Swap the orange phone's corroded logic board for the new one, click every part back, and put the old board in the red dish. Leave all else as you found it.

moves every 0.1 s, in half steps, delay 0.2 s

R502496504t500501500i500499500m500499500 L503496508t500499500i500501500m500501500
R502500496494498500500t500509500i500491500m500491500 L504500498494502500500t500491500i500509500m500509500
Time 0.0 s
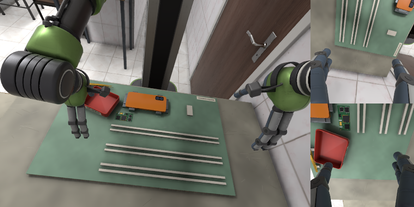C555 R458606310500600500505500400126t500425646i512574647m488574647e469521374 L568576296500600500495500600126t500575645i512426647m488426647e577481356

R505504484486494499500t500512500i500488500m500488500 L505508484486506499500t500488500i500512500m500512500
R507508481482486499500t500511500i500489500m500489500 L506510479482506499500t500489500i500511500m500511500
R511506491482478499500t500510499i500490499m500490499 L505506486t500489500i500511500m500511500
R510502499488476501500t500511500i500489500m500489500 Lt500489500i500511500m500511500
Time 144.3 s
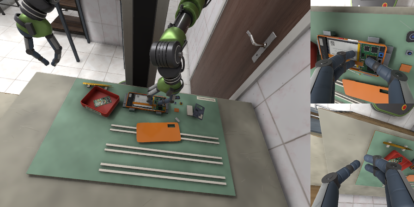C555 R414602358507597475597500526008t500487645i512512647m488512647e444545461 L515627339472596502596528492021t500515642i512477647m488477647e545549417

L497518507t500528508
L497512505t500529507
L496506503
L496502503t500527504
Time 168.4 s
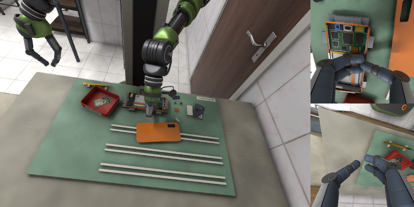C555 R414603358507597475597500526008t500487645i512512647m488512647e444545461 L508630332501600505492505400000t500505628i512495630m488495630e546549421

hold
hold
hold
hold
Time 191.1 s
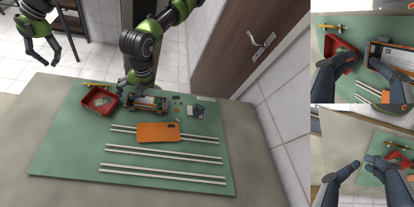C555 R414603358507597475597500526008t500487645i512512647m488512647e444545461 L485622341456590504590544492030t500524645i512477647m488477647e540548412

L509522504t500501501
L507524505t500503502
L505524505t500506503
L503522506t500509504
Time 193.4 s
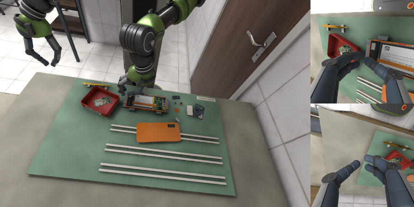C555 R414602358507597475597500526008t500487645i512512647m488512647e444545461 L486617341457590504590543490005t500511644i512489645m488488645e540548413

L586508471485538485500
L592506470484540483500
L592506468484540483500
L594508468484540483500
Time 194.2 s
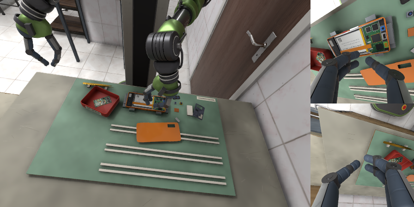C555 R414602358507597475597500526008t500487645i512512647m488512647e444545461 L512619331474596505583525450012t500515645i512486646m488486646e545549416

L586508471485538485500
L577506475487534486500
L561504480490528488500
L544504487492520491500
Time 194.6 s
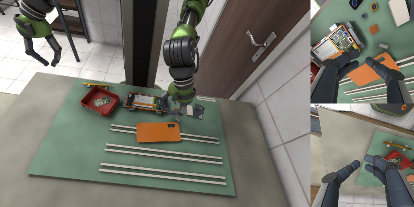C555 R414603358507597475597500526008t500487645i512512647m488512647e444545461 L527621326484599502572513432012t500515645i512486646m488486646e547549419

L529502492495512493500
hold
L506500499498502498500
hold
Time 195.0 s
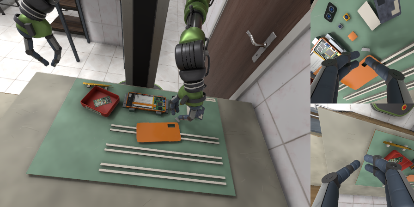C555 R414602358507597475597500526008t500487645i512512647m488512647e444545461 L536622323489599499562506422012t500515645i512486646m488486646e548549420

hold
hold
L500506502500498500500
L500514502500496500500
L500526500500492500500
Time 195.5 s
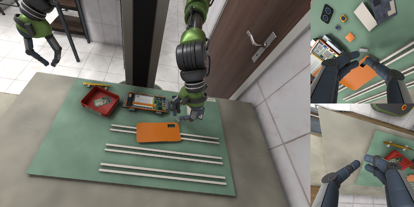C555 R414603358507597475597500526008t500487645i512512647m488512647e444545461 L537622322490599499562505421012t500515645i512486646m488486646e548549420

L500534500500490500500
L500534500
L500526500
L500518500
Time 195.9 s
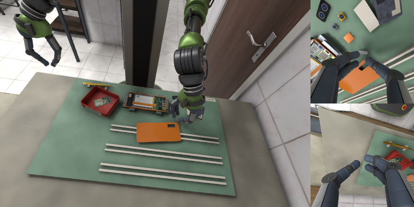C555 R414603358507597475597500526008t500487645i512512647m488512647e444545461 L537625322490599498564505424012t500515645i512486646m488486646e547549419

L500512502498498500500
L500508502
hold
L500500502500500500500
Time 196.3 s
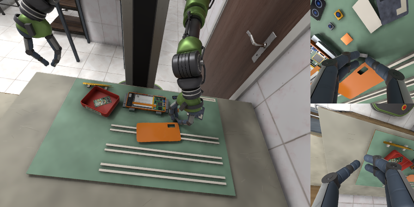C555 R414603358507597475597500526008t500487645i512512647m488512647e444545461 L537630322490599498566505425012t500515645i512486646m488486646e547549417

hold
hold
L500500502
Lt500496500i500505500m500505500
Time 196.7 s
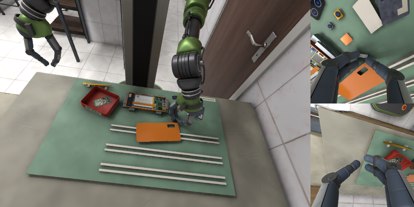C555 R414603358507597475597500526008t500487645i512512647m488512647e444545461 L537630322490599498566505425012t500515645i512486646m488486646e547549417

hold
Lt500496500
Lt500495500i500506499m500505500
Lt500495500i500507499m500505500
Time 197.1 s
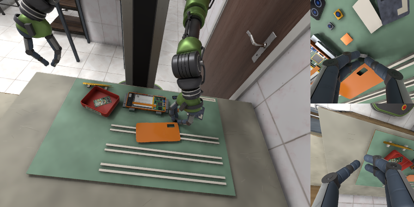C555 R414602358507597475597500526008t500487645i512512647m488512647e444545461 L537630322490599498566505425007t500513645i512487647m488490647e547549417

Lt500501500m500505500
Lt500497498i500504498m500501499
Lt500493497i500507497m500502498
Lt500489495i500508496m500504497
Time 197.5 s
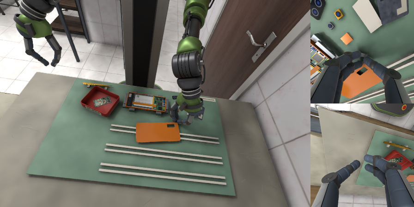C555 R414603358507597475597500526008t500487645i512512647m488512647e444545461 L537630322490599498566505425003t500512646i512489648m488495647e547549417

hold
hold
hold
hold
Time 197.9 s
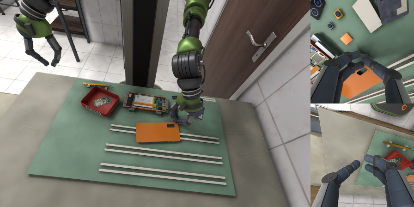C555 R414603358507597475597500526008t500487645i512512647m488512647e444545461 L537630321490599498566505425000t500511645i512488647m488498644e547549417

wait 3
L501500504
L501498504
L501492504
L501484504
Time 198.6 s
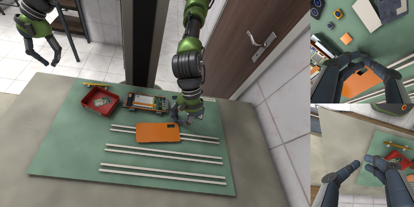C555 R414603358507597475597500526008t500487645i512512647m488512647e444545461 L537630321490599498566505425000t500510645i512488647m488498644e547549417

L497468505
L491452506500502500500
L483452509500510500500
L476464515500524500500
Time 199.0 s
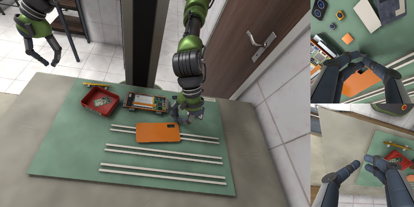C555 R414603358507597475597500526008t500487645i512512647m488512647e444545461 L537628322490599498566505425000t500509644i512487648m488498644e547549418

L467480520500536500500
L460490524500542500500
L452494527500546500500
L451496530500546500500
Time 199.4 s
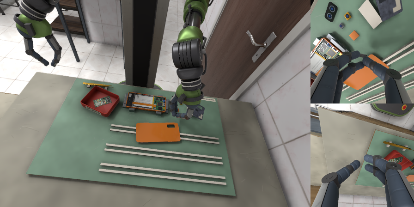C555 R414603358507597475597500526008t500487645i512512647m488512647e444545461 L533621324490599499558505419000t500509644i512487648m488498644e548549422

L448496528500548500500
L448496528500546500500
L448496528500548502500
L449496530500546502500
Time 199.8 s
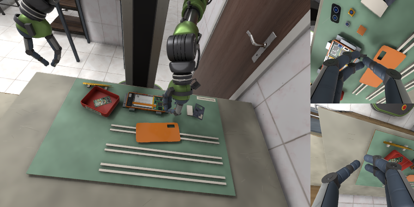C555 R414603358507597475597500526008t500487645i512512647m488512647e444545461 L525621328490600502535505406000t500509644i512487648m488498644e549550425

L454498527500544502500
L465500521500538500500
L474506515498528500500
L484516511
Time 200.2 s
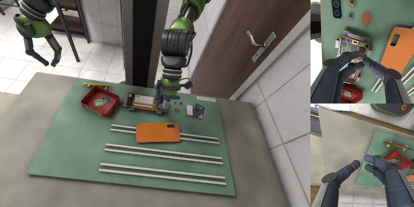C555 R414603358507597475597500526008t500487645i512512647m488512647e444545461 L517620332491599505509505401000t500509644i512487648m488498644e549550428

L489518508500506502500
L495514505500502502500
hold
hold
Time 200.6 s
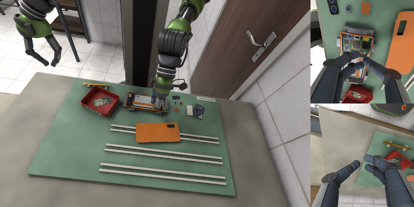C555 R414603358507597475597500526008t500487645i512512647m488512647e444545461 L513622334492600505497505400000t500509644i512487648m488498644e550550428

hold
L499504504
L499508506
L499512506
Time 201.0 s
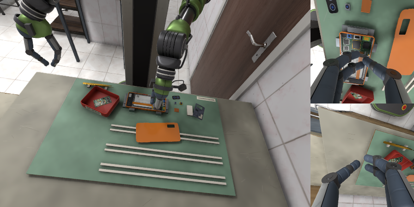C555 R414603358507597475597500526008t500487645i512512647m488512647e444545461 L513623334491599505497505400000t500509644i512487648m488498644e550550428

L499512506
L499510504
L500508502
L500504502
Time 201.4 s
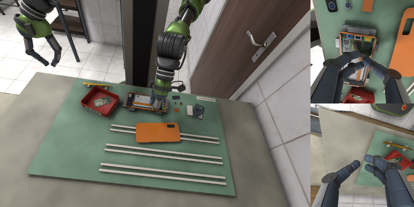C555 R414603358507597475597500526008t500487645i512512647m488512647e444545461 L513625335491599505497505400000t500509644i512487648m488498644e550550428

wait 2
Lt500494497i500510496m500499500
Lt500499499i500506497m500495501
Lt500504501i500501499m500490503
Lt500506502i500499499m500489503
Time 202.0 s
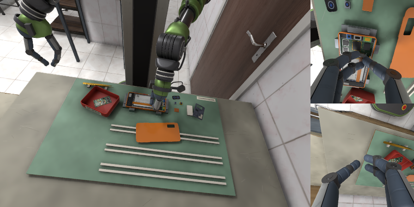C555 R414603358507597475597500526008t500487645i512512647m488512647e444545461 L513626335491599505497505400000t500509644i512487648m488498644e550550428

Lt500506502
Lt500505501
Lt500504500
Li500499500m500499500
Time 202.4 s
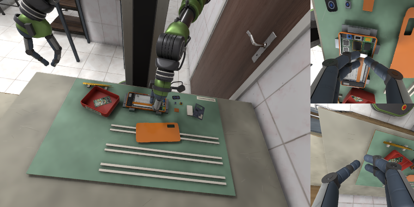C555 R414603358507597475597500526008t500487645i512512647m488512647e444545461 L513626335491599505497505400009t500514646i512487646m488488647e550550428

hold
hold
L500498500
L500494500t500501501
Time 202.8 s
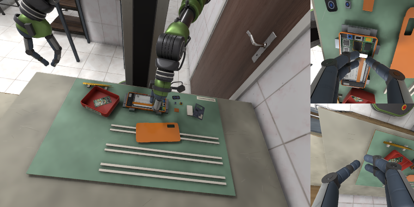C555 R414603358507597475597500526008t500487645i512512647m488512647e444545461 L513626335491599505497505400013t500516645i512486647m488486647e550550428

L500490500502500500500
L500486502506500497500
L499484504511498496500t500499500
L499486504519498494500t500498500
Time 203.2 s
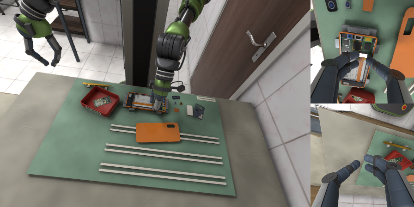C555 R414603358507597475597500526008t500487645i512512647m488512647e444545461 L513625335491599506497505400014t500517646i512486647m488486647e550550428

L497488507525498493500
L497488507531498492500
L497488507533496492500
L499488506533496492500
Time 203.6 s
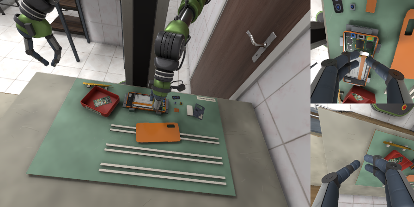C555 R414602358507597475597500526008t500487645i512512647m488512647e444545461 L513623336494599514498514401012t500516646i512486647m488486647e548550424

L499488504529496492500
L499492504521498494500
L499494504
L501496504506500499500
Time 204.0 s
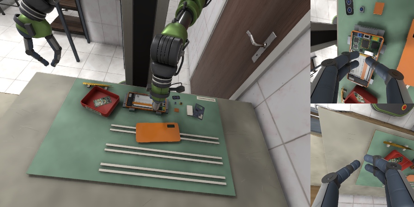C555 R414603358507597475597500526008t500487645i512512647m488512647e444545461 L512621337498595532501532405012t500515646i512486647m488486647e545549415

hold
hold
hold
L504508501
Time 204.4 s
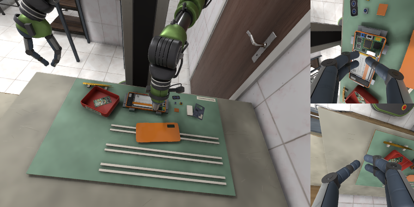C555 R414603358507597475597500526008t500487645i512512647m488512647e444545461 L512621338499593537502537407012t500515646i512486647m488486647e544548413

L509514502
L511522502
L510522500
L506522499
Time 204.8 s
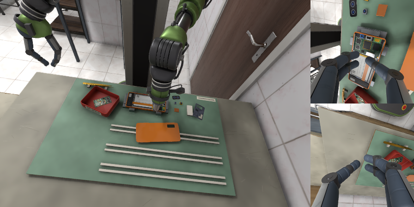C555 R414603358507597475597500526008t500487645i512512647m488512647e444545461 L513622338499593537502537407012t500515646i512486647m488486647e544548413

L503522495
L504522499
L503524504t500504501
L503520506t500507502
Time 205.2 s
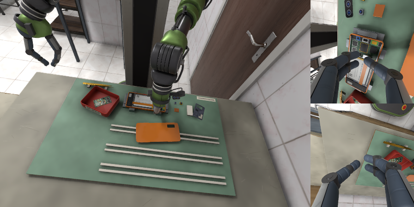C555 R414602358507597475597500526008t500487645i512512647m488512647e444545461 L514625336499593537502537407008t500511644i512486647m488486647e543548412

Lt500510503
Lt500512505
Lt500515506
Lt500516507
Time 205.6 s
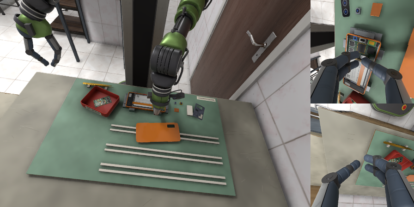C555 R414603358507597475597500526008t500487645i512512647m488512647e444545461 L514626336499593536502536407004t500507641i512486647m488486647e543548411

Lt500518507
L504510509t500509504i500502499m500502499
L504502509t500499500i500507497m500508497
L502496510t500491496i500513495m500514494
L502488512t500485492i500516493m500517492
L500476510t500487493m500512495
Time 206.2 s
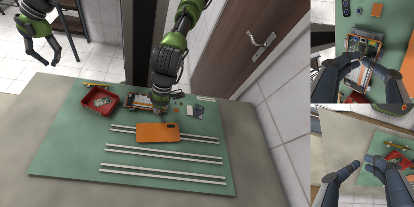C555 R414603358507597475597500526008t500487645i512512647m488512647e444545461 L514626336499593536502536407003t500508642i512487646m488488646e543548411

L500468508t500510506i500494504m500493504
L501464506t500511506m500492504
L505464503
L510470500500494498500
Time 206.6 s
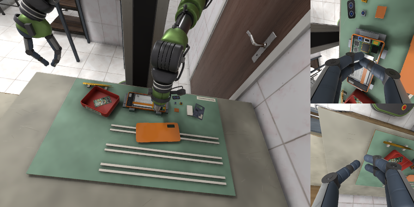C555 R414602358507597475597500526008t500487645i512512647m488512647e444545461 L514623338499593537502537407000t500505642i512494644m488494644e544549413

L512482500497484496500i500498500
L514492499495472495500
L518498501493462493500
L525502501490456492500
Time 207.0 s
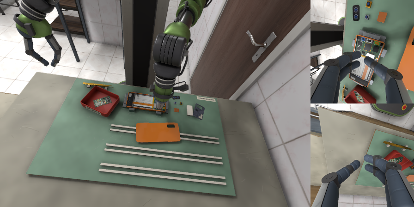C555 R414603358507597475597500526008t500487645i512512647m488512647e444545461 L515619337498593537505537407006t500512645i512489647m488489646e544549414

L527504501490454490500
L528504499490454490500
L528504499490454492500
L528504499490452492500
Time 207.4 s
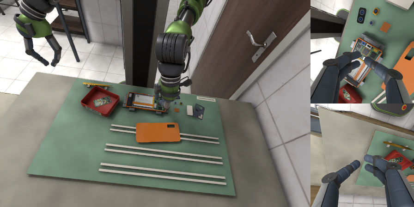C555 R414602358507597475597500526008t500487645i512512647m488512647e444545461 L519619337494595531531531410007t500512645i512488646m488489646e545549416

L528504499490452492500
L526502499490452490500
L527502501490454490500
L527502501490454490500
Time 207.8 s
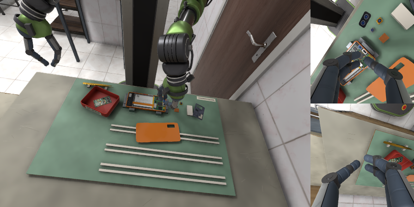C555 R414603358507597475597500526008t500487645i512512647m488512647e444545461 L523620336491597524555524420007t500512645i512488646m488489646e546549418

L529504501490454492500
L528504499492452491500
L528504499492452491500
L526504499490452490500
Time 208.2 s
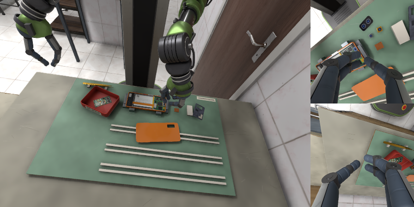C555 R414603358507597475597500526008t500487645i512512647m488512647e444545461 L528620336491598516576517437007t500512645i512488646m488489646e546549419

L526504499490454490500
L527504501490454490500
L527502501490454492500
L527502501490454492500
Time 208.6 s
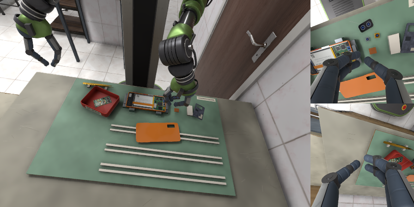C555 R414603358507597475597500526008t500487645i512512647m488512647e444545461 L532621335493599508591510459007t500512645i512488646m488489646e546549419

L522502500492458491500
L518502499495466493500
L514502499495476495500
L508500500497484496500
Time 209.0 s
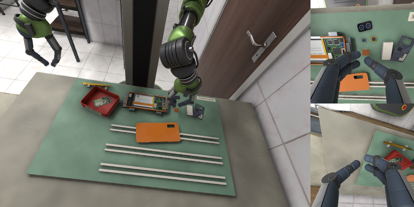C555 R414603358507597475597500526008t500487645i512512647m488512647e444545461 L536622335497600502598504483007t500512645i512488646m488489646e546549418

L505500503
hold
hold
hold
